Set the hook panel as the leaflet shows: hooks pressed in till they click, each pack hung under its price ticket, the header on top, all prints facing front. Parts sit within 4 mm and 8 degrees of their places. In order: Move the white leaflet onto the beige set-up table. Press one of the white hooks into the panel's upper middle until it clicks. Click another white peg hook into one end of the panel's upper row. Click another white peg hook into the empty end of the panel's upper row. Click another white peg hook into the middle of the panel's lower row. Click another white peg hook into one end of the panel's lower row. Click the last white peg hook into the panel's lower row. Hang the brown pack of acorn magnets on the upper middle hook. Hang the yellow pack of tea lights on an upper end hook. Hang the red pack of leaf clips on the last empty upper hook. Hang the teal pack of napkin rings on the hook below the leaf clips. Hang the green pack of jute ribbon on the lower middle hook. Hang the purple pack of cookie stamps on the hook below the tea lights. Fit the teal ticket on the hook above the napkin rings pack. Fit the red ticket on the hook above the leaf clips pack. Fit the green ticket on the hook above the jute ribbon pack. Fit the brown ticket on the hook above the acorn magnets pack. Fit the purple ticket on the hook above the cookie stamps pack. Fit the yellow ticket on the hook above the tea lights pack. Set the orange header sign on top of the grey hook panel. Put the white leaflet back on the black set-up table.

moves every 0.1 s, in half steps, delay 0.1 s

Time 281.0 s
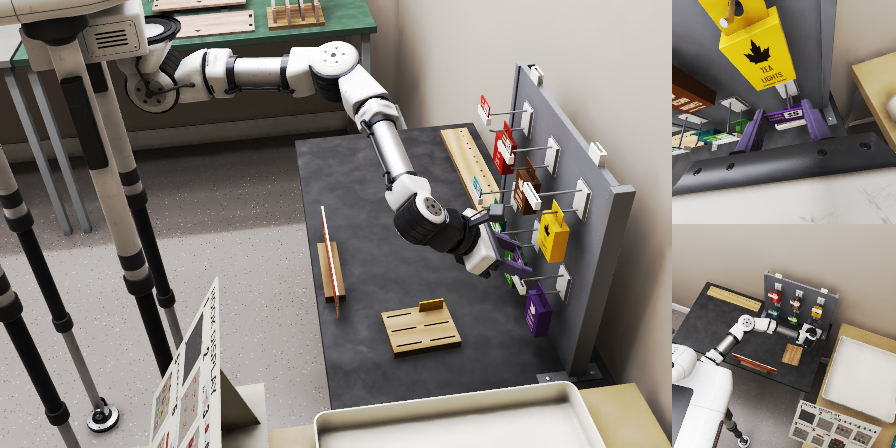C539 R576706476581557517512512401049e495648546

hold
hold
hold
R500506500
R500510500
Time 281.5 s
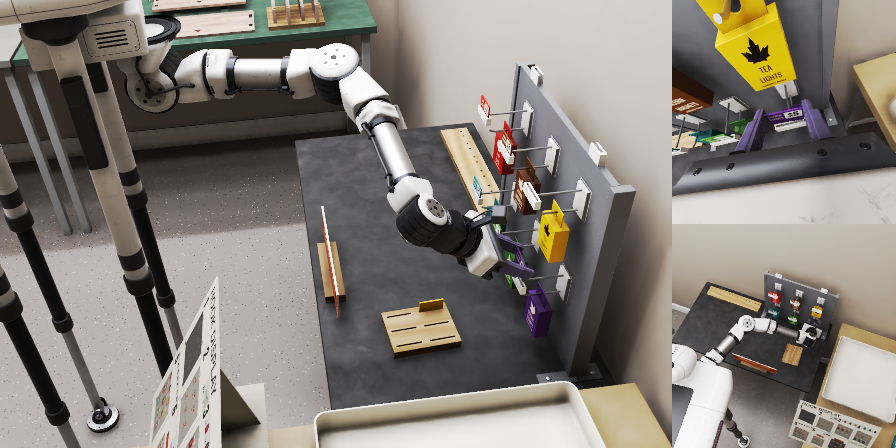C539 R576707476581557516512512401049e495648546

R501514498
R501510498
R502506501
R502502501
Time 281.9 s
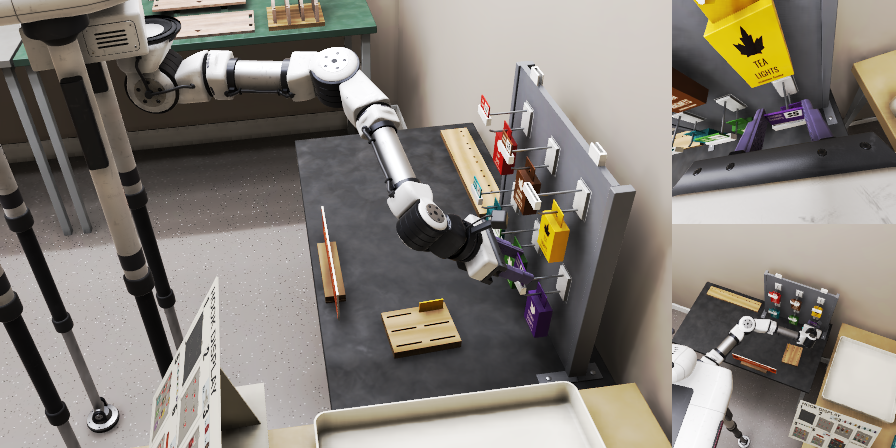C539 R576709476581557516512512401049e495650546

R504502501
R503502499
R501502496
R499504496
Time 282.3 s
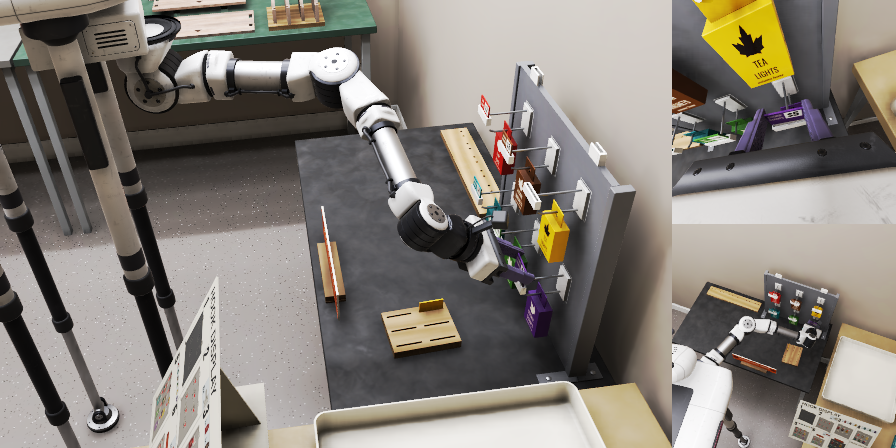C539 R576709476581557516512512401049e495650546

R499506497494498498500
R498508499486500497500
R499508502482500498500
R499508502484500499500
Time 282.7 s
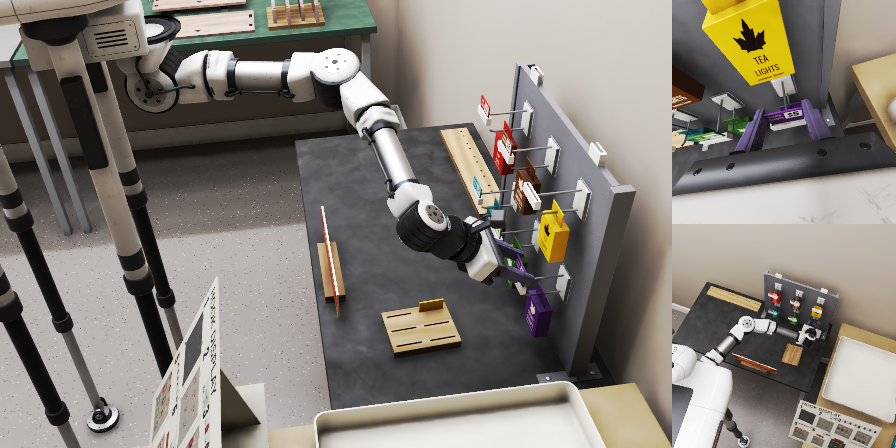C539 R576710476581557513512505401049e495651548

R497506501490500499500
R498504499
hold
hold
R500506500
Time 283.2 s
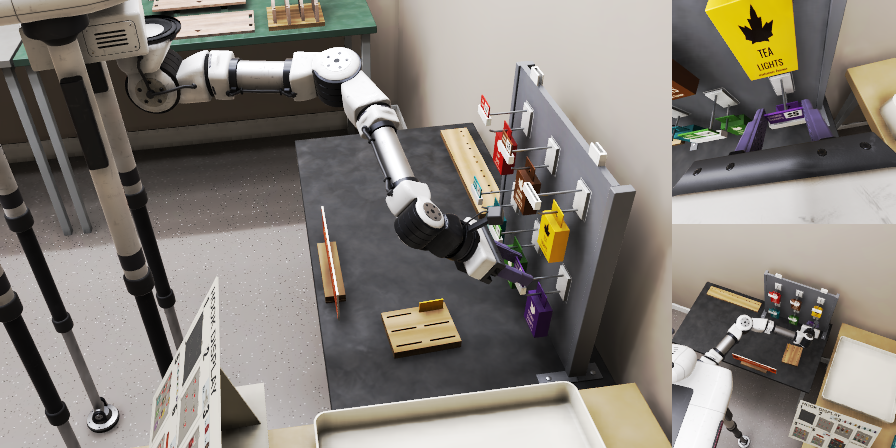C539 R576711476582557510512500401049e496652550

R500512500500500500510
R500510500500500500509
R500504500
hold
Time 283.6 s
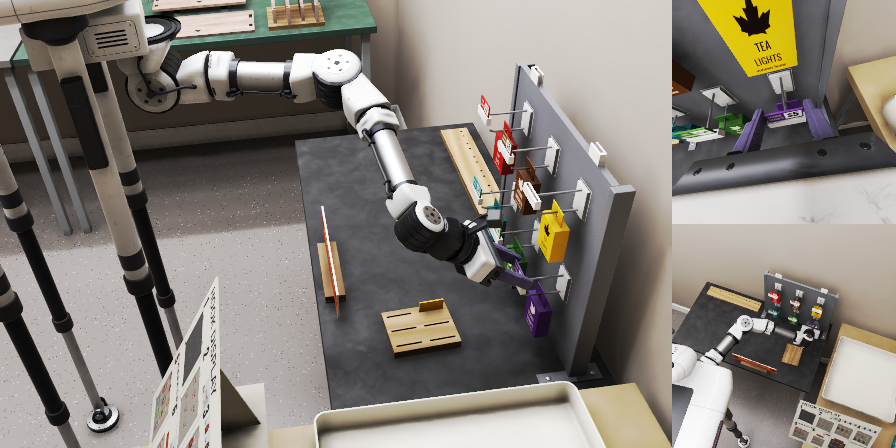C539 R576713476582556510512500401059e496653550

R499498502
R491492501
R480486497e499482508
R465478497500502500500e500474513
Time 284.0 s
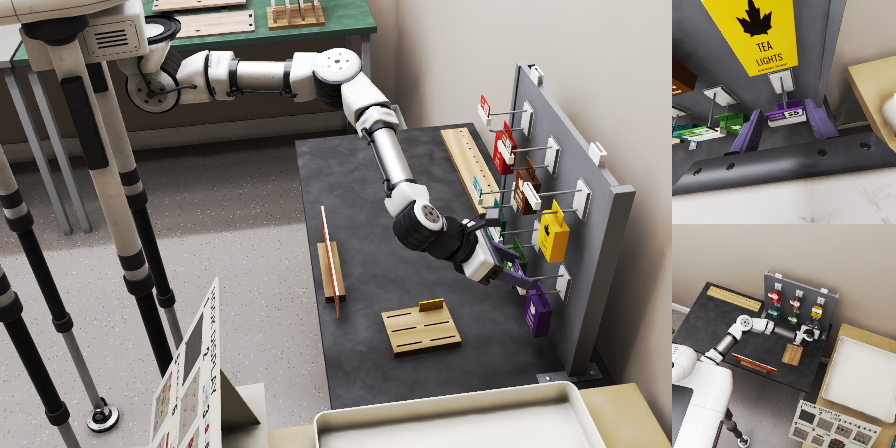C539 R574711476582557510512500401058e496651551

R460476499500504500500e501474517
R465494509502510501500e501482528
R477510518502516501500e501488540
R482534530504526501500e501498559
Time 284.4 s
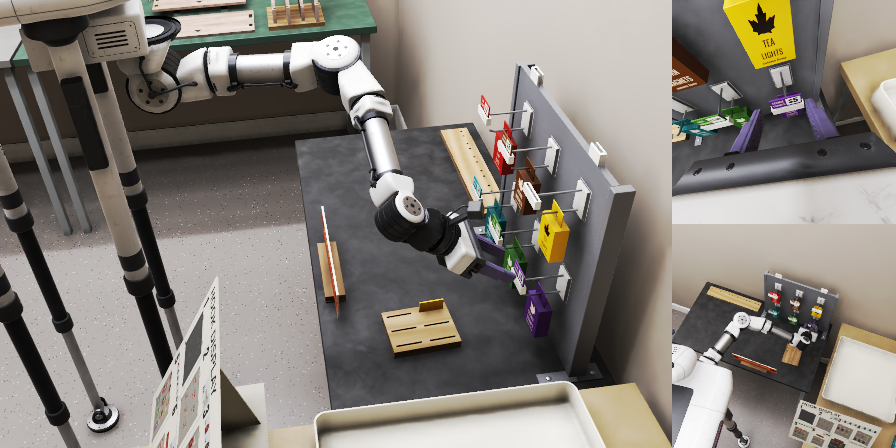C539 R567710477582556505506501400058e496647556

R482544536504534501500
R480550540506538502500
R478550539506538502500
R477548537505538504500
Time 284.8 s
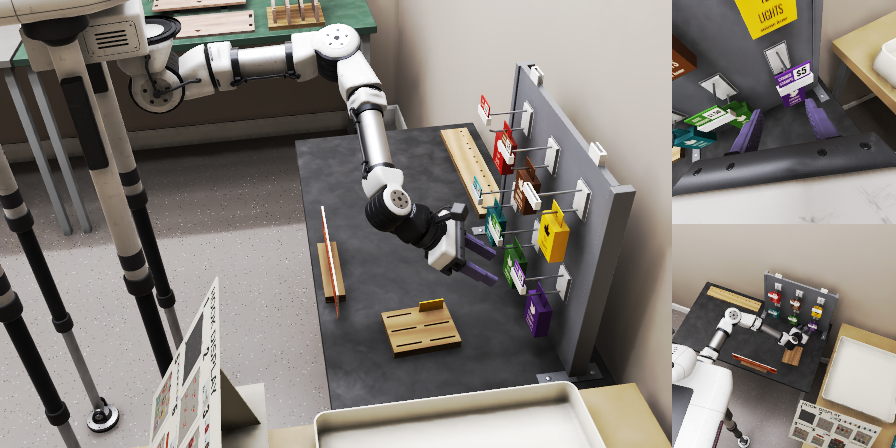C539 R563719485581557487481505402058e495648572

R477544537503540503500
R475542536503540503500
R476540534503540503500
R475538532505540504500
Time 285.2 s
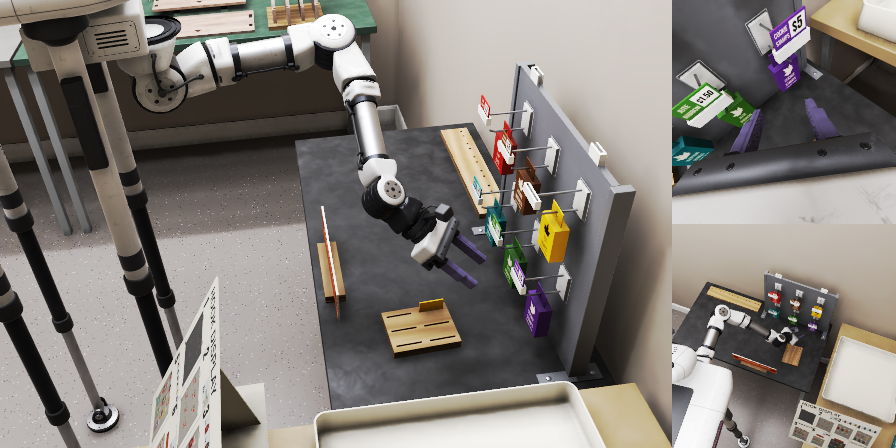C539 R559727492574559467455507411058e492648586

R473536531504540506500
R473532531503540505500
R472530528503538505500
R470530528504538506500
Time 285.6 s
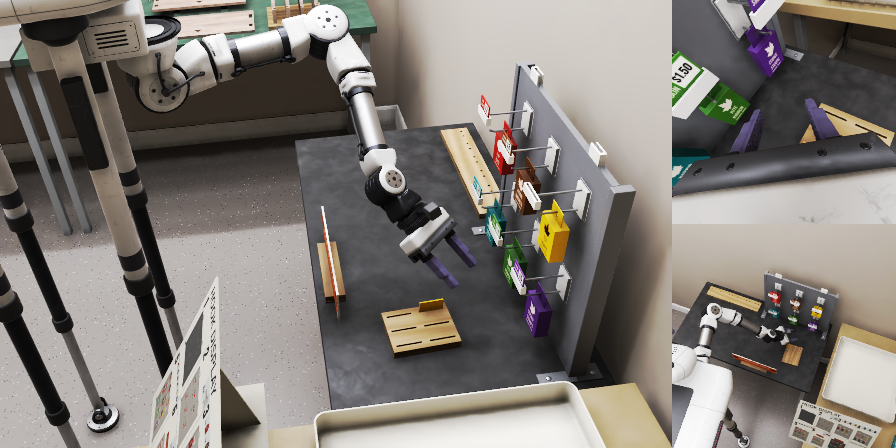C539 R553734498561562450432508427058e488647596

R468528525504540506500
R470524528504540506500
R468522525502538507500
R469520523504538508500
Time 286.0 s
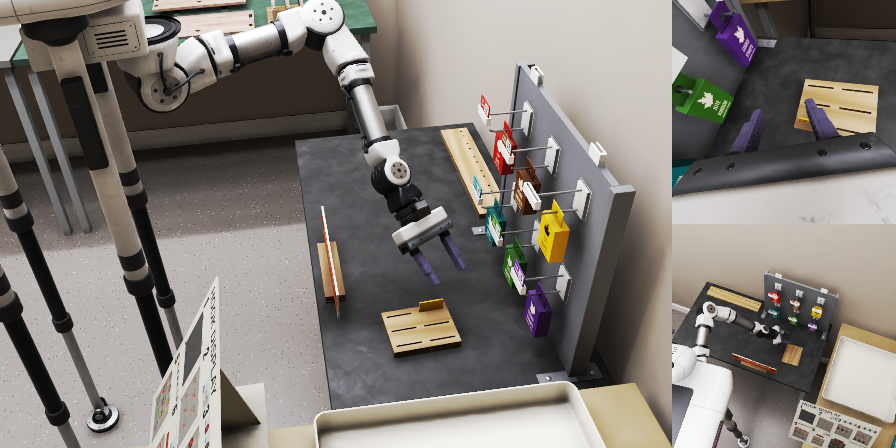C539 R547739503543566438415507449058e486644600

R467518523504538508500
R468514521504538508500
R469514517504534508500
R478520503502528507500
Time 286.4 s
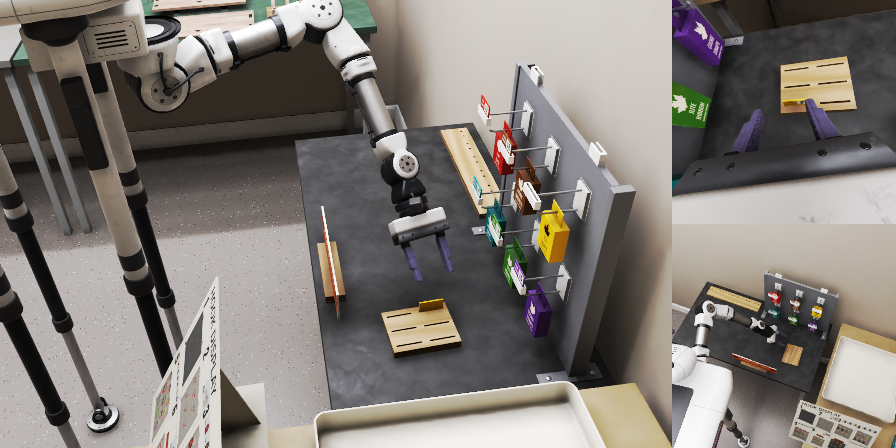C539 R540743507522569431404503472058e486640599

R487528489501520504500
R494530479501512503500
R501524479
R501514485
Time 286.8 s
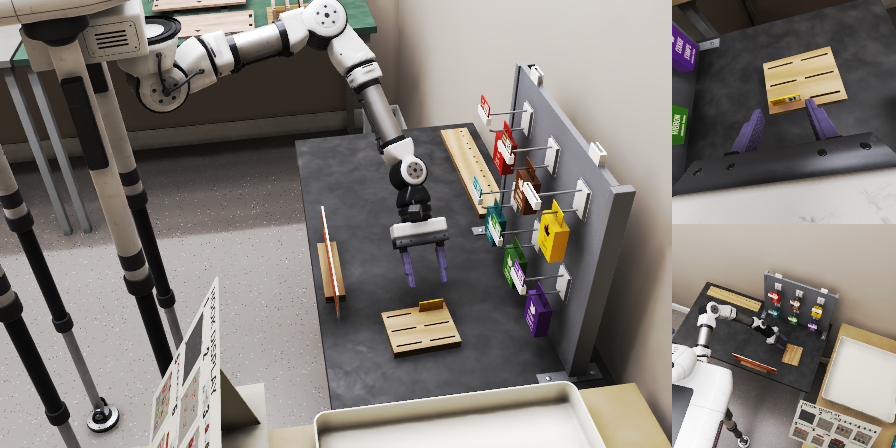C539 R539748504514570430402501482058e488644595

hold
hold
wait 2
R503506492
R503512486
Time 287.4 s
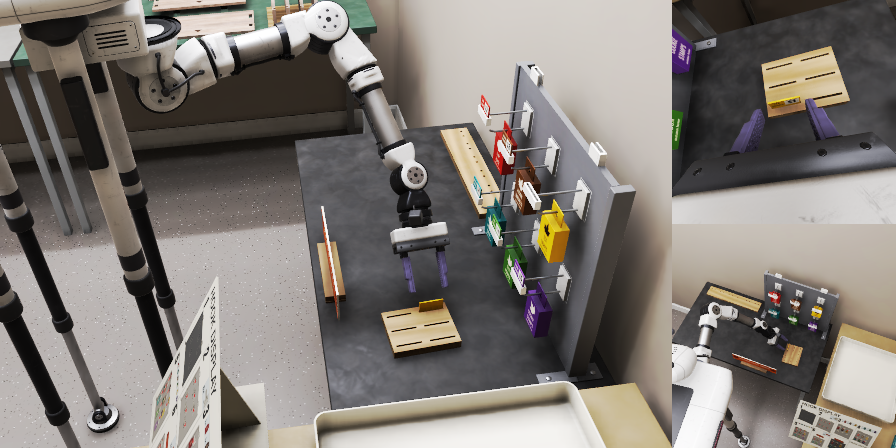C539 R539749504514570430402502482058e489645594

R504520476498500499500
R504526474
R504524476
R504518482
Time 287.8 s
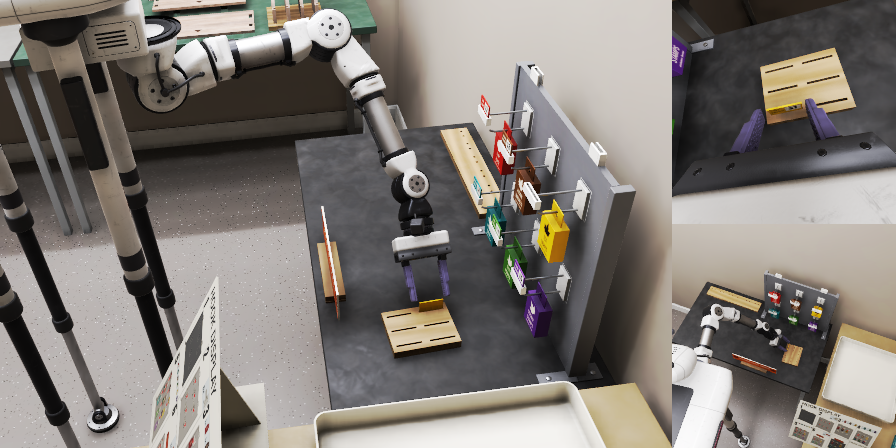C539 R540753499514569429402502482058e490650591

R501510490
R501504496
hold
R500500500500500500493
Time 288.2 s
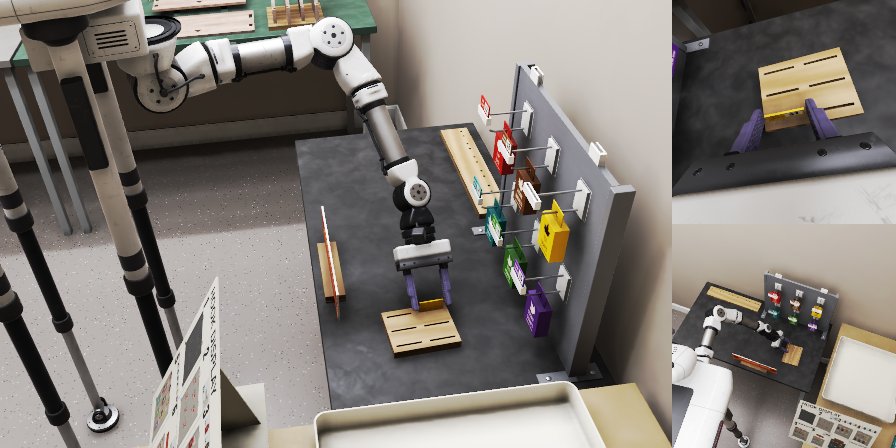C539 R540755497514569429402502482058e491652589

R500500500
hold
hold
R500500500500500500493
hold
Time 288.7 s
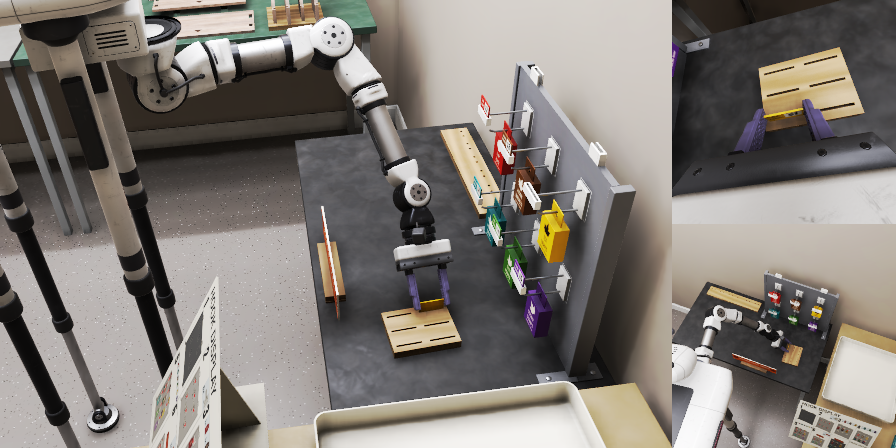C539 R540755497514569429402502482049e491652589

R500498500500500500493
R500488500
R500478500
R500466500500498500500
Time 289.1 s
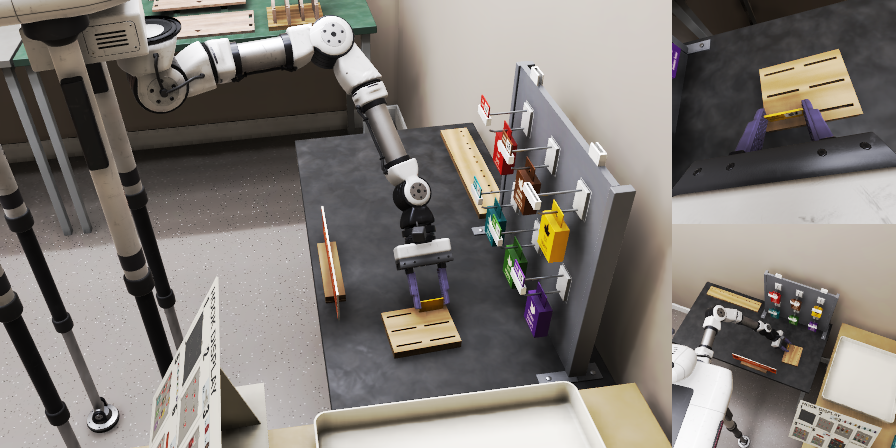C539 R540753497514569429402502482049e491650590

R501460498499496497500
R502460494496490494500
R503464491493484489500
R505464485491478484500
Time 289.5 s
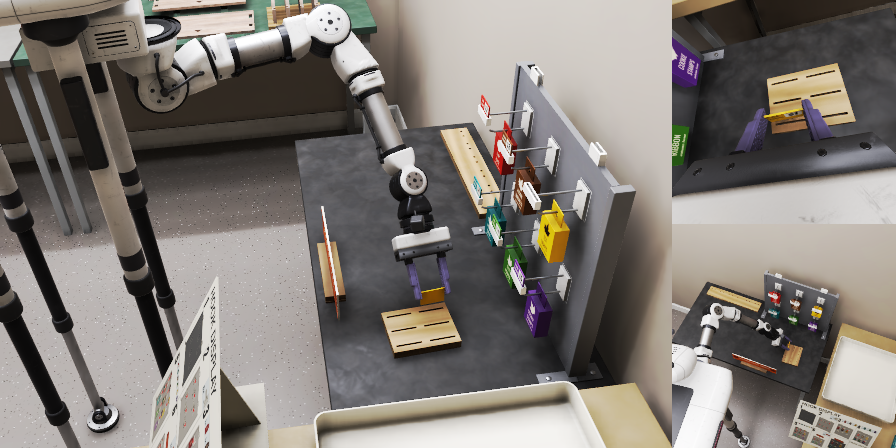C539 R540745496522567429403505475049e489646593

R506460483489472482500
R508452482489468482500
R511446480489466482500e483542539
R513442481489466482500
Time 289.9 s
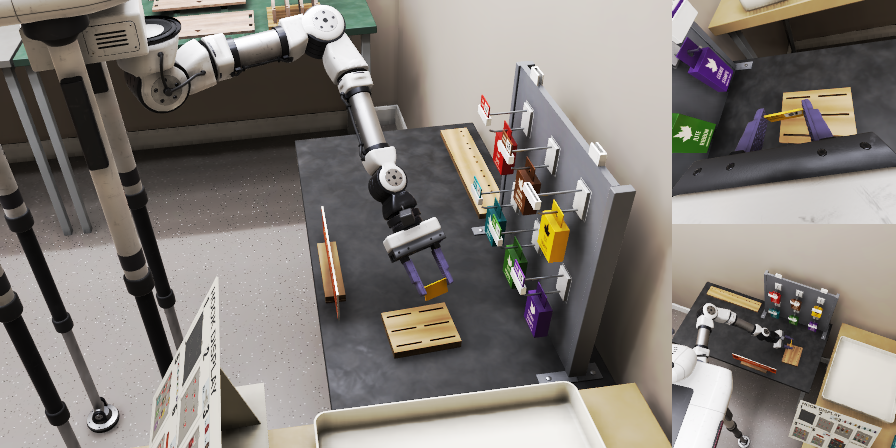C539 R542735493544558432412514455049e486651601

R515440482491466484500
R518434483492464487500
R521430482493462489500
R523428480494462492500
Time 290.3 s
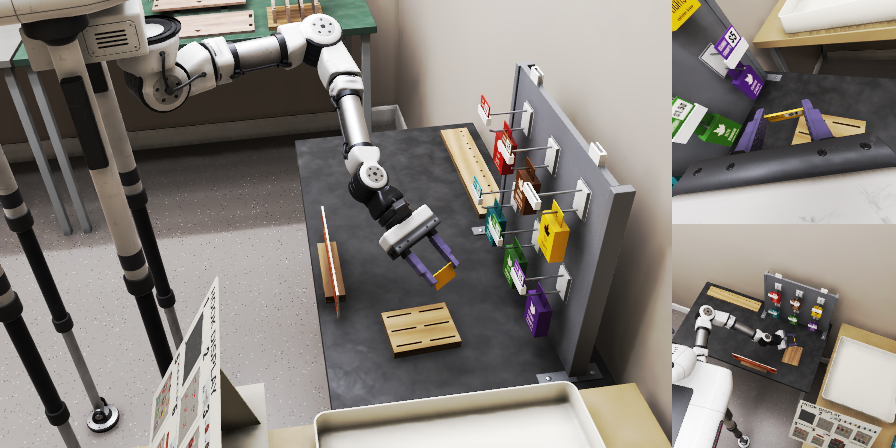C539 R545722489565549443428519434049e485656602

R525424481496462494500
R529420482497460497500
R532418481497460501500
R534416482499460504500
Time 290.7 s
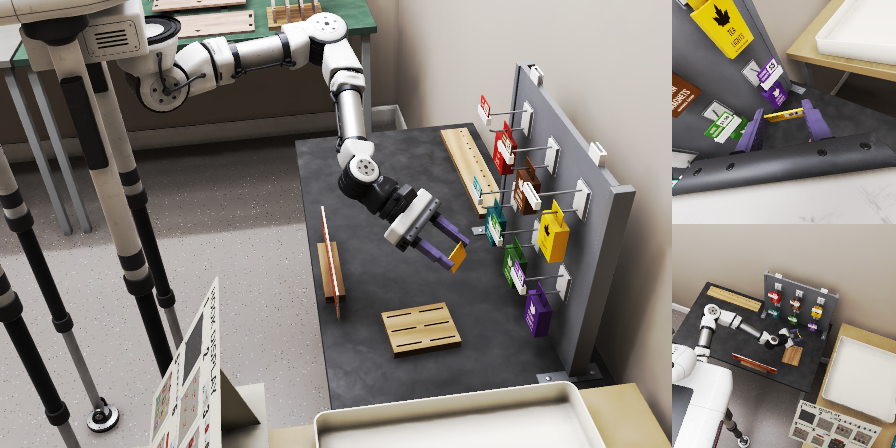C539 R551707486579547461449517416049e490650593

R534412482500462506500
R535410482499462508500
R537410483499462510500
R539410484500462513500
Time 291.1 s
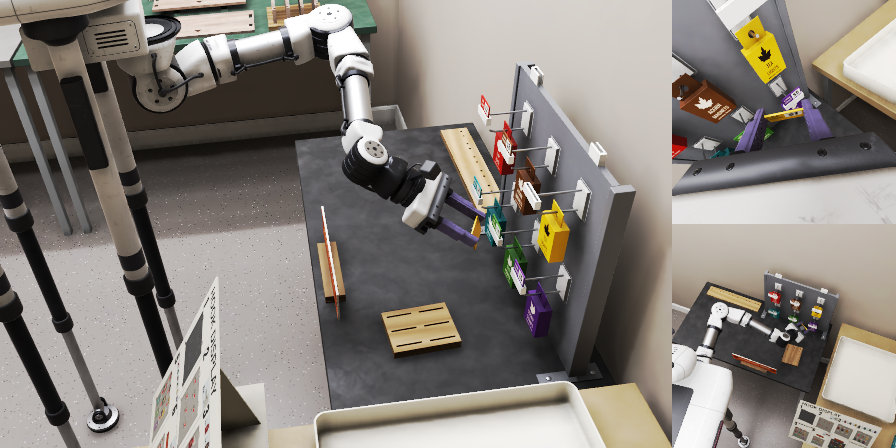C539 R558689482584551482472514405049e493641580

R540408482501464515500
R540406482501466517500
R540408482500466519500e497456415
R537412483500468519500
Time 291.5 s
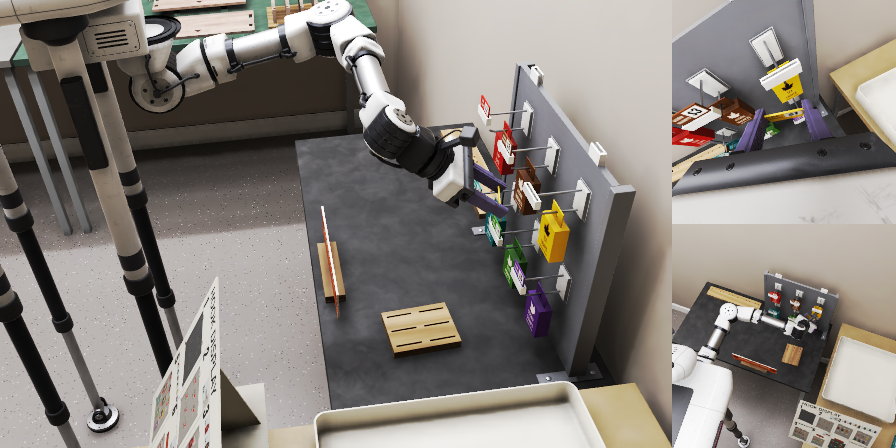C539 R566670479579562503494512401049e494632564

R535418482499470516500
R534442488500476513500
R532466492499482508500
R530492498501490504500
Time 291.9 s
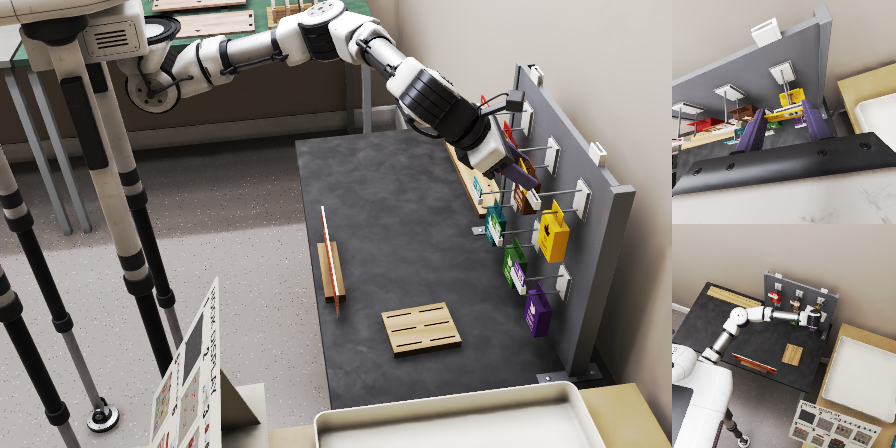C539 R572658476570570515510512401049e492628547

R523508499
R514512503
hold
hold
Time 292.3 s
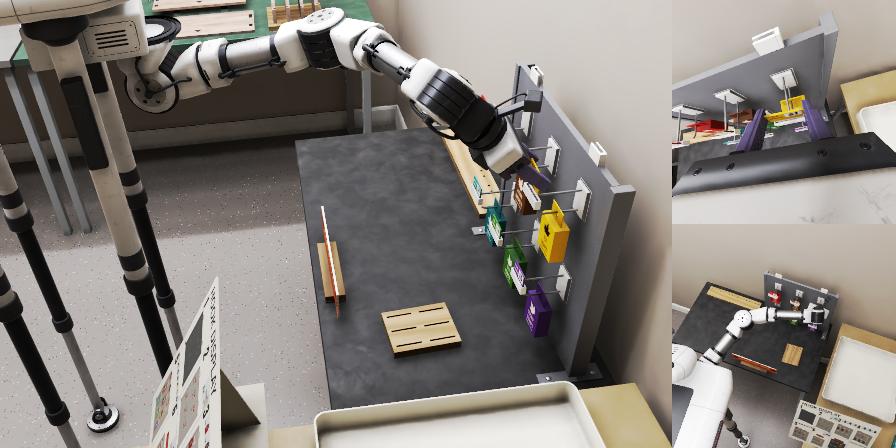C539 R576659476569570517512512401049e492629545

hold
hold
R500506500
R498510499
R500514500
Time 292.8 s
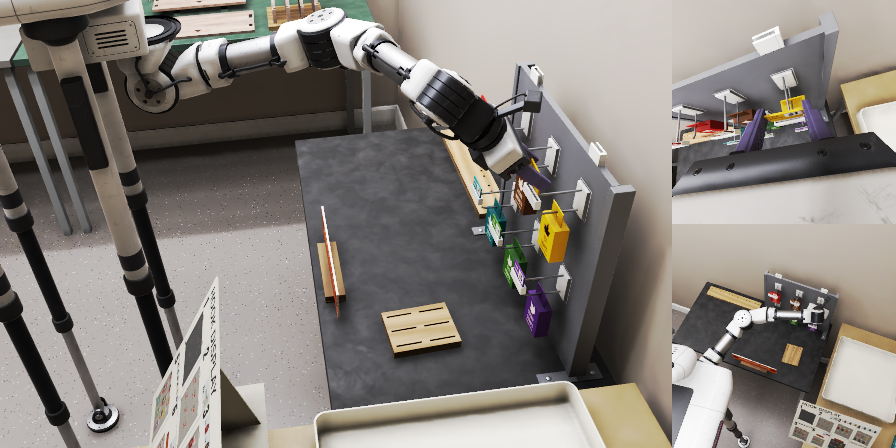C539 R575660476569570517512512401049e492630545

R500512500
R502508501
hold
R504500499
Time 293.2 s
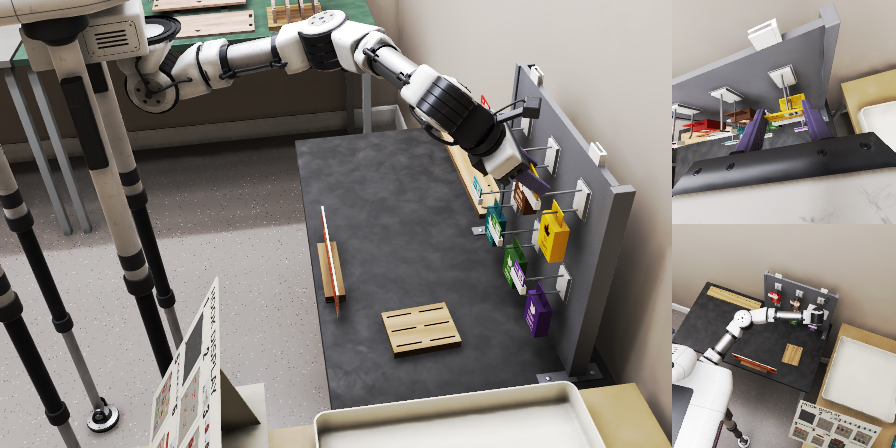C539 R576662476569570517512512401049e492631545

hold
R501502496
R499506496
R497508497492500497500
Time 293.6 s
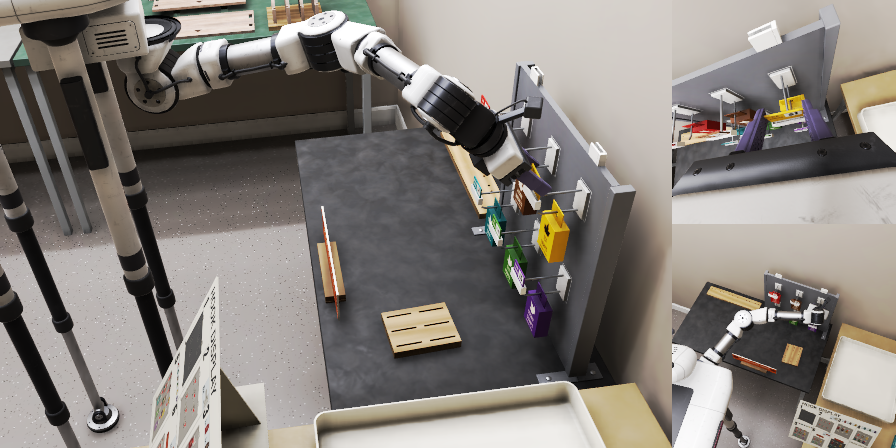C539 R576662476570570517512512401049e492631545

R498510499485500499500
R497512501481500500500
R497514501485500501500e503502528
R498512499491500501500
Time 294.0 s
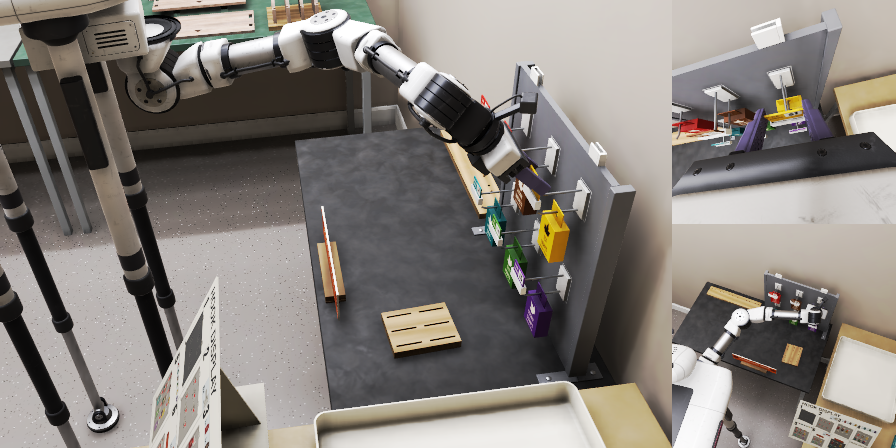C539 R576664476571570510512501401049e493632550

hold
hold
R501504498
R501510498498502499510
R501510498498502499509
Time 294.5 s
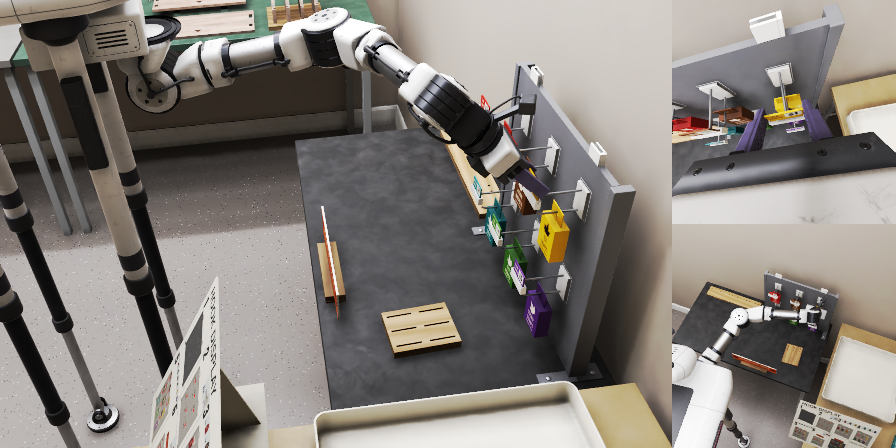C539 R576664476570570509513500401049e493632551

R501506498
hold
R497498501
R491492501
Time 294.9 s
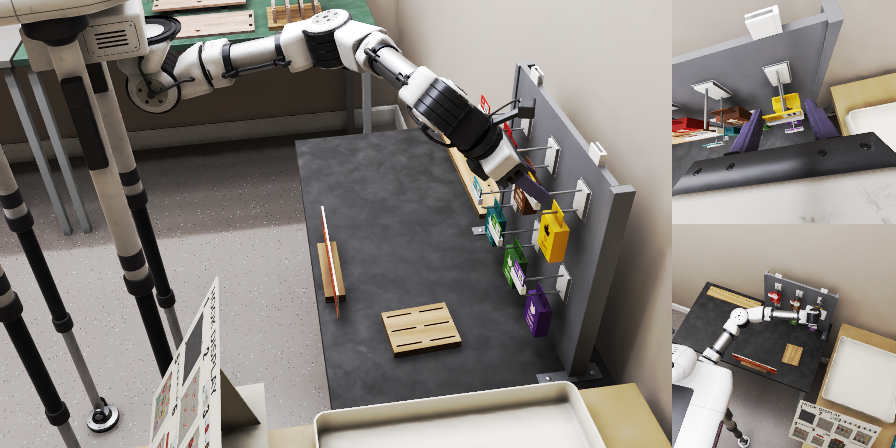C539 R576665476571570508512499401058e493633552

R484482499
R469472498
R454468499
R442486510
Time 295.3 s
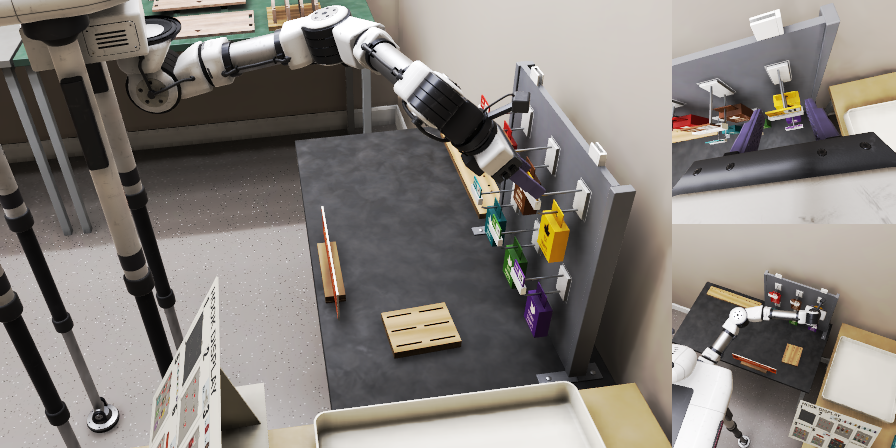C539 R571661476571570508512499401058e493630554

R434506522
R423528533e499492554
R413536538
R406540542
